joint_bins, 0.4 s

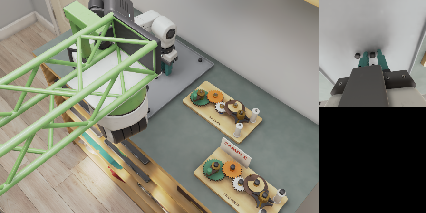R joints -76 76 96 82 -78 -82 -10, 769 271 840, 0 0 -100, 5 -100 0, 27. Torso joints 407. Base. Camera 50 -431 1916, 42 43 -80, 70 -71 -2

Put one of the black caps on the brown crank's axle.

128 128 128 129 128 128 128 1 128 128 128 128
